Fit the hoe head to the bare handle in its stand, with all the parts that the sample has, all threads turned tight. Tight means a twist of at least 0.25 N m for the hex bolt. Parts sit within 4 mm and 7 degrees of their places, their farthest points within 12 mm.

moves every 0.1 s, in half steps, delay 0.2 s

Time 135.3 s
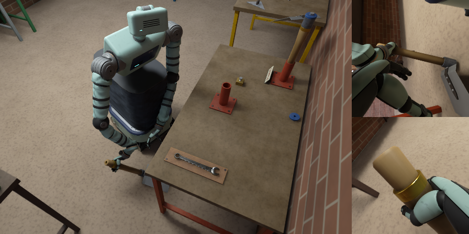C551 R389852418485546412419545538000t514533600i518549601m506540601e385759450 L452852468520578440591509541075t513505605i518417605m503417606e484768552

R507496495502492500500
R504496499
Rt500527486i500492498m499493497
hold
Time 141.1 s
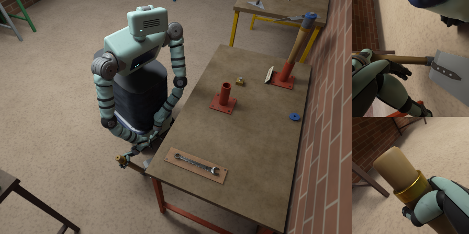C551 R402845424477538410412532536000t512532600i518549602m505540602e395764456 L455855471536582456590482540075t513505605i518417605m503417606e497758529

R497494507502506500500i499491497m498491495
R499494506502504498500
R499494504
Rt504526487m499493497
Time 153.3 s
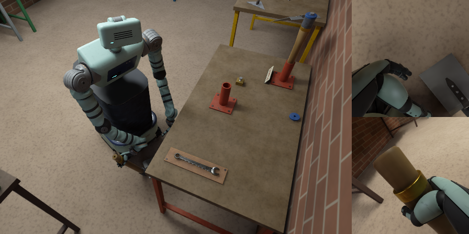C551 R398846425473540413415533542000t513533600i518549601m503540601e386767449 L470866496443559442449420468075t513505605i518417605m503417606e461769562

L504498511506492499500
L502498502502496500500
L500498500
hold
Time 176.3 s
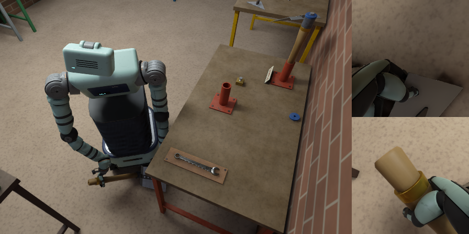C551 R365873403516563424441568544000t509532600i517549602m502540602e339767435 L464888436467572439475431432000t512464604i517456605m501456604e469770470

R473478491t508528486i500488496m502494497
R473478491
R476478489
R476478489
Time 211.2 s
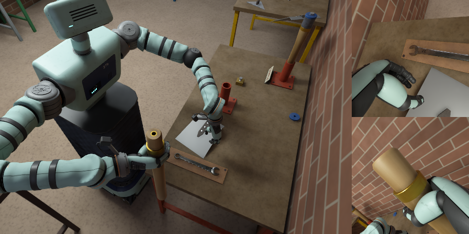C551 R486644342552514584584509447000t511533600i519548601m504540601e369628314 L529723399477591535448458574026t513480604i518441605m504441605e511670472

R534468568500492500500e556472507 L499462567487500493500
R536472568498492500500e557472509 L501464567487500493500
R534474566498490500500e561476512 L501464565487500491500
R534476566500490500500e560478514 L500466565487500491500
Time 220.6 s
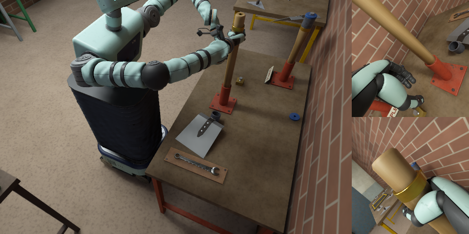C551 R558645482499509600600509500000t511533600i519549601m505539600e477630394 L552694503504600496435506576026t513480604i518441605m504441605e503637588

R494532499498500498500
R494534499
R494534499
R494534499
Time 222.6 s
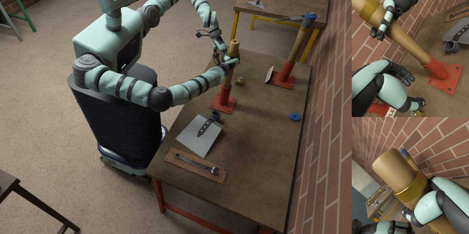C551 R558673482499509600600508500005t511529601i518551602m504541602e478654393 L549698503503600496438505578047t513490604i518430605m503431606e504639588

R497496495t501500500i500502501m500503500 L481526492502510500500
R497496495t501490502i500512502m500513501 L481526492502508502500
Rt501480503i500523503m500527503 L481524492502508500500
R495496495t502472502i499529501m500528503 L481524492502510500500
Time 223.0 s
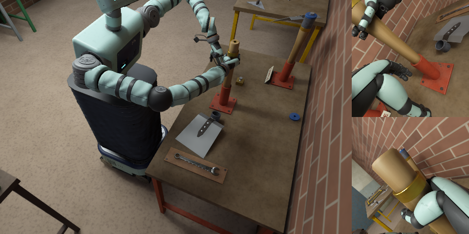C551 R558673481499509600600508500013t512526601i519556603m504547602e478654392 L546705501502600498444503583071t513503604i518419605m503419605e505644588

Rt501475501i499525500m500524502 L481526494502510500500
R496496497t500486501i499513500m500515501 L483526495500508502500
R497496495i500502500m500509500 L483526493500508502500
R498494481i500496501 L483526493502510500500
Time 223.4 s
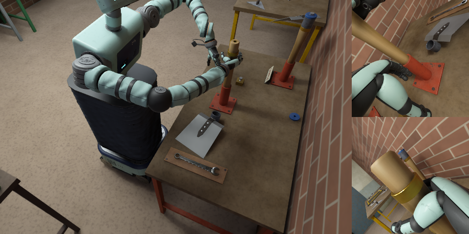C551 R557673480500509600600508500073t513497604i518587605m504578606e478653392 L542712500501600498450502586071t513503604i518419605m503419605e506649588

R497494463t500501500i500495501 L481526494502510500500
R496490438i500500499 L483524495502508500500
R491490419 L485518493502506500500
R476500412i500504498 L491508496
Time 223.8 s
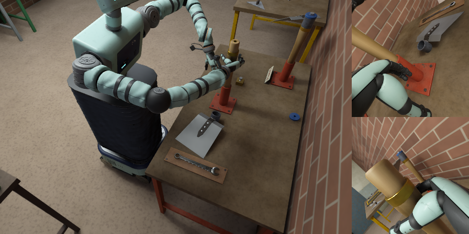C551 R558672474500509600600508500071t513497605i517580607m504582605e477652389 L539718498500600499455501589071t513503604i518419605m503419605e506653587

R464510415
R452520434 L496496499
R448524453
R457520467
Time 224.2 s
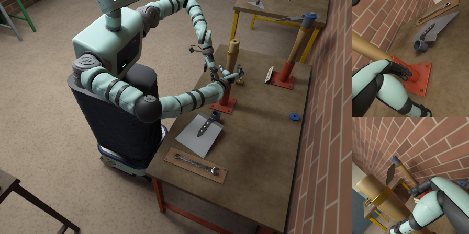C551 R551674454500509600600508499071t513497605i517580607m504582605e467650374 L538720498500600500457500590071t513503604i518419605m503419605e507655587

R470514478
R482506488
hold
hold
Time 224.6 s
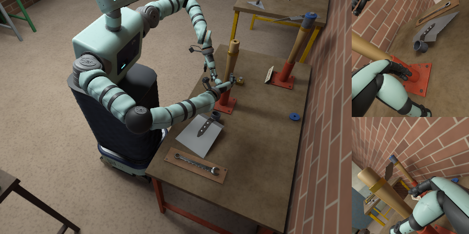C551 R544678449500509600600508499071t513497605i517580607m504582605e462653368 L538720498500600500457500590071t513503604i518419605m503419605e507655587

hold
hold
hold
R498496500
hold
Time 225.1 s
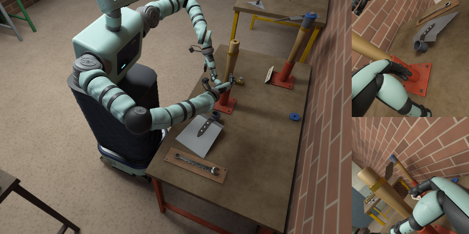C551 R545678449500509600600508500071t513497605i517580607m504582605e462652368 L538720498500600500457500590071t513503604i518419605m503419605e507655587

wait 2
L498494500
R496484499e503482507 L498484500e500494498
R496466501e500460512 L498470500e496482497
R494452501e498444520 L496454499498500498500e494472499
R494444501e496436522 L496444501e492464498
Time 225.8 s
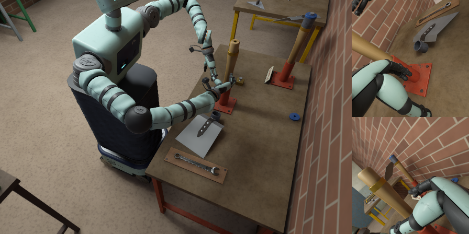C551 R545676449500509600600508500071t513497605i517580607m504582605e461648369 L538717498500600500457500590071t513503604i518419605m503419605e506653587

R494448501e498438522 L496446501e494464497
R498458500e498448522 L498456500e497470495
R500462498e498456520 L500462498e497472495
R500462498e498458520 L498462498e497472495
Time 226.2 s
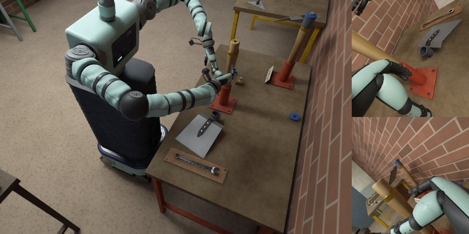C551 R544664449499509600600508500071t513497605i517580607m504582605e460634373 L537706498501600499457501590071t513503604i518419605m503419605e504644587

R498464498e498458520 L496464499e497474495
R496464499e498458520 L498462500e497472495
R496466499e498462520 L498464500502500500500e497472493
R498478498e500470522 L498476500e498478491
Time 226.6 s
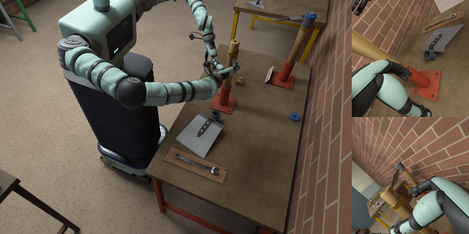C551 R544657449499509600600508500071t513497605i517580607m504582605e459624377 L538698498501600499457501590071t513503604i518419605m503419605e503637586

hold
hold
hold
R498494498 L498494498500500500500
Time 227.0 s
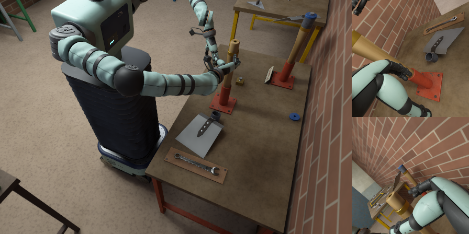C551 R544653449499509600600508500071t513497605i517580607m504582605e459620380 L538694498500600500457500590071t513503604i518419605m503419605e502633586

L496494499
R494496501502500500500t500502500i500505499m500497500
R492500498506502503500t500507500i500499499m500492500
R489506496511506506500t500511500i500495499m500488500
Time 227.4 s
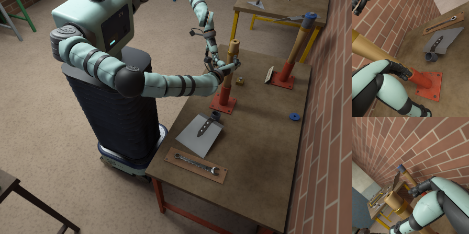C551 R545654449500509600600508500071t513497605i517580607m504582605e459621380 L538695498500600500457500590071t513503604i518419605m503419605e502634586

R483514493517508509500t500510500m500488500
R479524492522512512500t500510500m500488500
R477526491526514513500t500510500i501495499m500493500
R473526491528514516500t500509500i501492500m500495500
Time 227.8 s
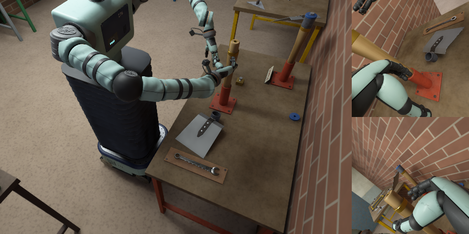C551 R543656448504499600599515496051t513508605i517575606m504569605e456628376 L538695498500600500457500590071t513503604i518419605m503419605e502634586

R473528491529514516500t500502500i500491500m500496500
R475528493529514516500t500503500i500490500
R475528493529514516500t500505499i500499499m500497499
R473530493529514516500t501519495i500492498m500494498
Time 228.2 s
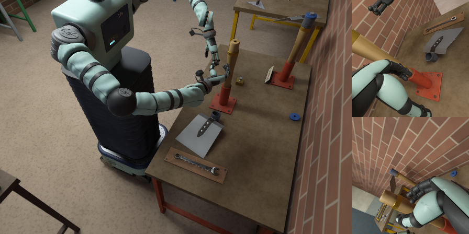C551 R538663446517479596595529490036t513516605i518567606m504562605e448642373 L538695498500600500457500590071t513503604i518419605m503419605e502634586

R473528493528514514500t500503499i500495499m500499500
R475528493528514514500t500496501i500497500m500502501
R474528495529514516500
R474526495529514516500
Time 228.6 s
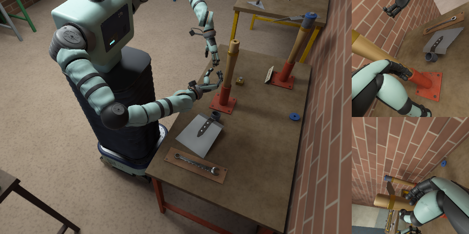C551 R533669444530462587590542487020t513526603i518559605m504558605e439657373 L538695498500600500457500590071t513503604i518419605m503419605e502634586

R474526495528514516500
R474526495528514516500t500499500
R473528495529514516500
R474526495530514514500 L496498497
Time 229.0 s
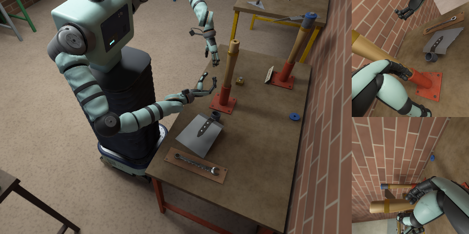C551 R529675443543451575583555488029t513519605i518560605m504561605e431668375 L538695498500600500457500590071t513503604i518419605m503419605e502634586

R474526495528514514500e462540525 L493502484
R474526495528514516500 L490508469
R476526495529514516500 L487510461
R476524495529514516500 L486512458
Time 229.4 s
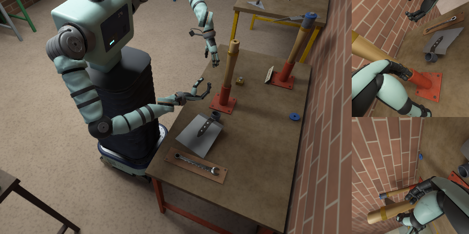C551 R524682440559441556573568494030t513518605i518560605m504561605e418681382 L537696496500600500457500590071t513503604i518419605m503419605e504636583

R474526495528514516500 L484514458
R474524497528514516500 L484512458500498500500
R474524495528514516500 L486512458
R476524495529514516500 L486514458
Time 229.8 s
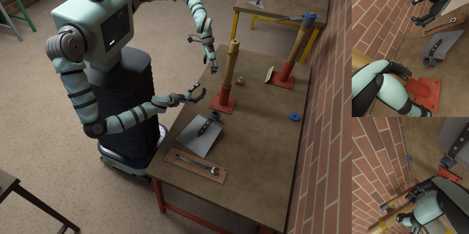C551 R519689439571440535564577503030t513518605i518560605m504561605e411686387 L534699486500600500457500590071t513503604i518419605m503419605e507644577

R476524495529514516500 L484514456
R476524495528514516500 L484512456
R476524495528514516500 L486512458498498500500
R476524495528514516500 L486512458
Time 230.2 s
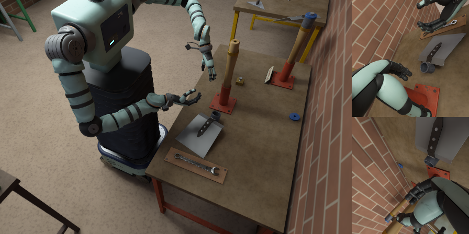C551 R515695437582444514554583514030t513518605i518560605m504561605e404690392 L532703477500600500456500590071t513503604i518419605m503419605e509651569

R476522495528514516500 L486514458500498498500
R476522495528514516500 L488514457
R478524496529514516500 L492516458500496500500
R478522496529514516500 L496518458498494502500
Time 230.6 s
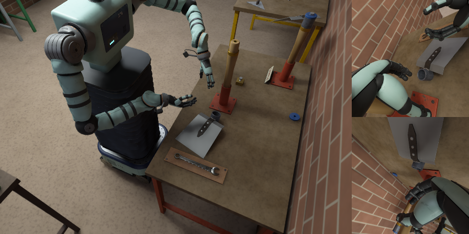C551 R511700435588452496547585525030t513518605i518560605m504561605e400692396 L529706468500600500455500589071t513503604i518419605m503419605e510656562

R477522493528514516500 L502520460498492500500
R477524493528514516500 L507520463498492500500
R478522496528514516500 L511522465498490502500
R478520496528514516500 L515524466498488502500
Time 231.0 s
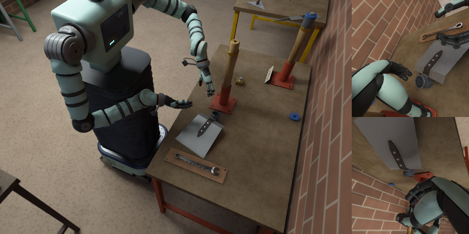C551 R505708433592469475539583541030t513518605i518560605m504561605e393695401 L529712458499600499451500587071t513503604i518419605m503419605e510663551

R479522494528514516500 L520524469498486500500
R479522494528514516500 L522524472498486502500
R479520494528514516500 L525524474498486502500
R483520495526514515500 L527522477498486502500
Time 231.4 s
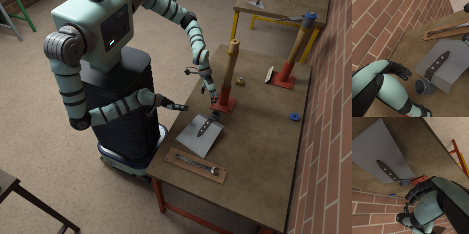C551 R501714431591488460534577554030t513518605i518560605m504561605e389695405 L533718451498600498443500582071t513503604i518419605m503419605e509667542

R485518495522512512500 L527522477498484502500
R487512495518508510500 L527524477498484500500
R488508498513506509500 L524520482498488500500
R492506498509504506500 L517512487498490500500
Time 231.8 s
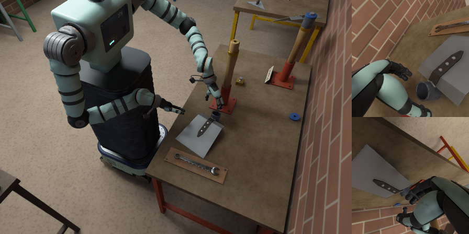C551 R497719430587505451532569565030t513518605i518560605m504561605e387696407 L540724445496600496434500575071t513503604i518419605m503419605e508670534

L507504493
hold
L498496500500500500500
hold
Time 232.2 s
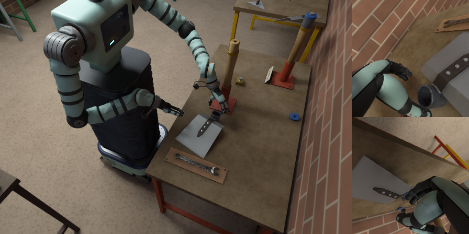C551 R496721429586511450531566568030t513518605i518560605m504561605e386696407 L543727442496600495429501571071t513503604i518419605m503419605e507671531

hold
L500498502
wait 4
L498508500t500498500i500501500
L498518500t500489501i499507501m500503500
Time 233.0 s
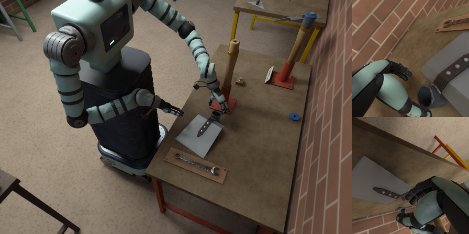C551 R496721429586511450531566568030t513518605i518560605m504561605e386696407 L543727442496600495429500571071t513503604i518419605m503419605e507670531

L498524500498500500500t500497500i500503500m500502500
L498526500t500492501i500505501m500503500
L496528499t500502500i500499500
L496528499500500502500
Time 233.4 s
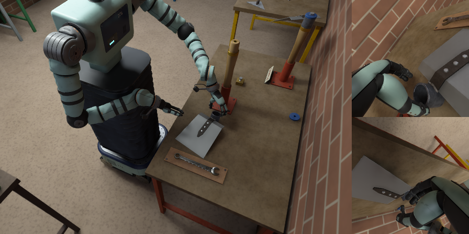C551 R496721429586511450531566568030t513518605i518560605m504561605e386696407 L543732442496600494429501571062t513497605i518424606m503421605e505672530

L498524502
L498520500
L498516500
L498510500
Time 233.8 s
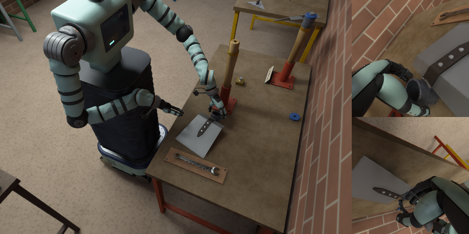C551 R496721429586511450531566568030t513518605i518560605m504561605e386696407 L543739442495600494429500571063t513498605i518423606m503422605e504674527

L498504500
hold
hold
L498496502
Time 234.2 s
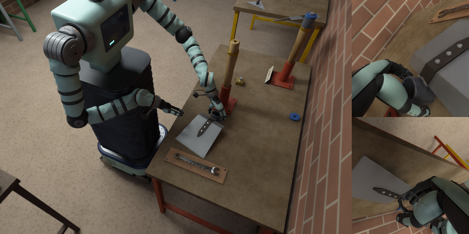C551 R496721429586511450531566568030t513518605i518560605m504561605e386696407 L543741442495600494429500571063t513498605i518423606m503422605e503674526

hold
Lt500497500i500503500m500505500
hold
Li500503500m500505500
Lt500497500i500503500m500505500
Li500503500m500505500
Lt500497500i500503500m500505500
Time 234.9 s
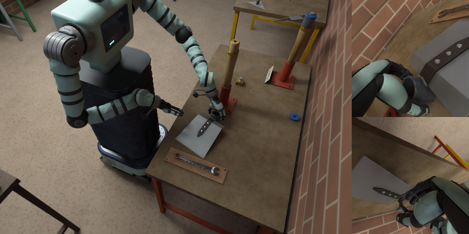C551 R496721429586511450531566568030t513518605i518560605m504561605e386696407 L543741442495600494429500571057t513496605i518426606m504428605e503674527

Lt500497500i500503500m500505500
Li500504500m500505500
Lt500497500m500500499
Lt500497500i500504500
Lt500502500i500505500m500499500
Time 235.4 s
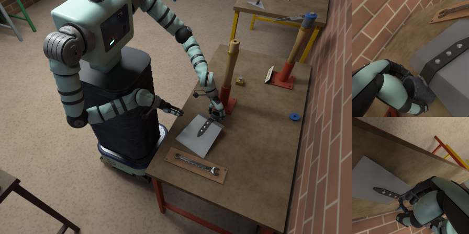C551 R496721429586511450531566568030t513518605i518560605m504561605e386696407 L543741442495600494429500571048t513492605i518431606m504434606e503674527

hold
Lt500492499i500504499m500503500
Lt501475495i500514497m500508498
Lt503461489i499523494m500513497
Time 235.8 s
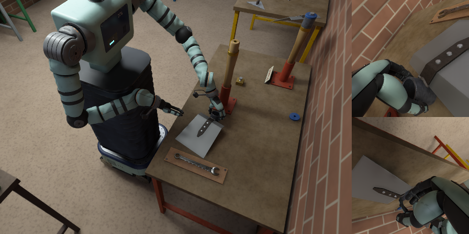C551 R496721429586511450531566568030t513518605i518560605m504561605e386696407 L543741442495600494429500571046t513492605i518434606m504433605e503674527

Lt504460486i499526492m500513496
Lt504459485i499529491m500516496
hold
hold
Lt505459485
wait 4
L500496500
hold
hold
hold
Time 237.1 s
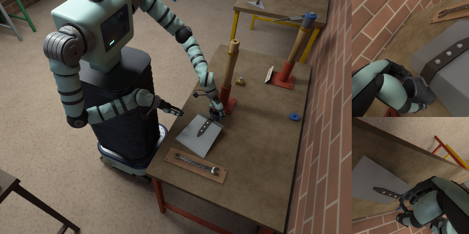C551 R496721429586511450531566568030t513518605i518560605m504561605e386696407 L543741442495600494429501571041t512489605i518435605m503435605e503674527

hold
R500500502 L498492502500498498500
R500502502 L498486500
R498502500 L496480497503500496500
R496506501 L495468495505500495500
R496512501 L491456492507500493500
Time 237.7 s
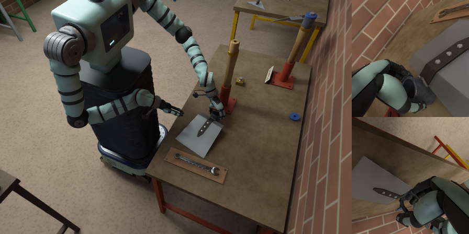C551 R496721429586511450531566568030t513518605i518560605m504561605e386696407 L543740442496600495429501570041t512489605i518435605m503435605e503675527

R498516502 L488444489510500492500
R498518502 L486438487510500492500
R498520502 L483438482510500490500e512484482
R498522502 L480438480512500488500e509484475
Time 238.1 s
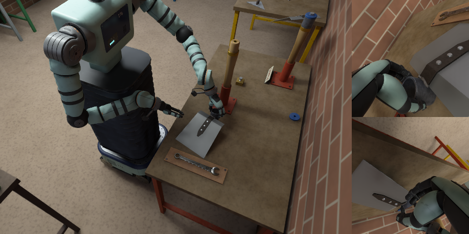C551 R496725429586511450531567568030t513518605i518560605m504561605e386696408 L541731440502600501429500571041t512489605i518435605m502435605e504673526

R498522502 L476440477512500490500e506488469
R498518502 L476446477510500490500e502490468
R498516502 L480454478510500492500e500490467
R498514502 L481460480507500493500e500490469
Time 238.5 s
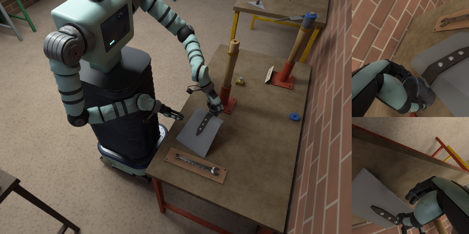C551 R496730430586511450531566568030t513518605i518560605m504561605e386697410 L537719436509599510429499571041t512489605i518435605m502435605e505670521

R498508502 L486470487505500495500e500494478
R498504500 L489480492503500496500e499496485
L493486497e500496490
R498498502 L494488499500500500500
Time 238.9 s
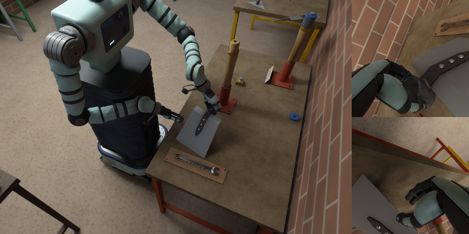C551 R496733430586511450531567568030t513518605i518560605m504561605e386697411 L534713432514598516429499571041t513489605i518435605m502436605e505669516

hold
L498492500
hold
hold
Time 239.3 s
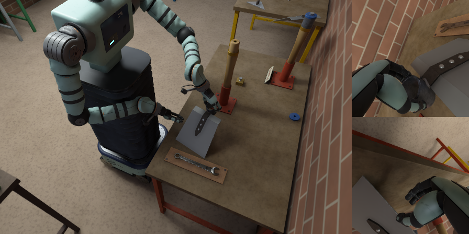C551 R496734430586511450531566568030t513518605i518560605m504561605e386697411 L534712431514598517429498571041t513489605i518435605m502436605e505669515

R507496493t500503500i500498500m500497500
R515496487502498500500t500505500i500496500m500495500
R518496483
R518498481500498500500t500505499i500498500m500498499
R520496483t501514496i500492498m500496498 Lm502515495
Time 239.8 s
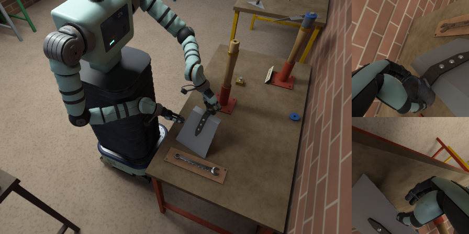C551 R498734428586512451530566569024t513521605i518558605m504557605e389696408 L534712431514598516429499571041t513489605i518435605m502436605e505669515

R520494483500498500500t500502500i500499500m500499500
R520496483t501507498i500495499m500497500
R520496483t499493502i500503501m500501501
R520496483
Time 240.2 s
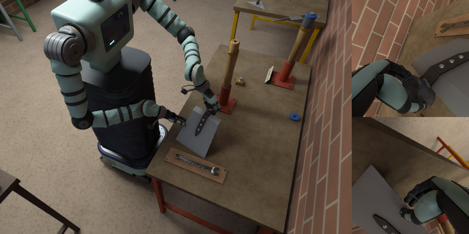C551 R503733423587512452529566569012t513529603i518553604m504554605e394695403 L534712431514598516429499571041t513489605i518435605m504436605e505669515

R520496483
R519496485
R517496487
R512496490
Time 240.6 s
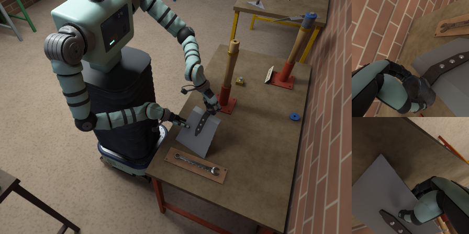C551 R508733420587512452529566569019t512524605i518555605m504555605e399694401 L534712431514598516429499571041t513489605i518435605m504436605e505669515

R509496494
R503496496
hold
hold
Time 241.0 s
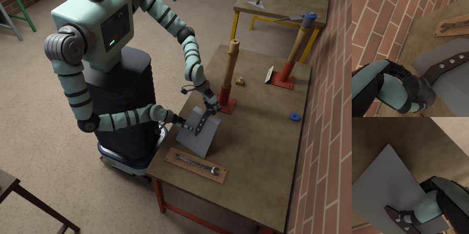C551 R511733417587512452529566569019t512523605i518555605m504555605e401693399 L534712431514598516429499571041t513489605i518435605m504436605e505669515

hold
Rt500506500i500496500m500495500
hold
Rt500506500i500496500m500495500
Rt500506500i500496500m500495500
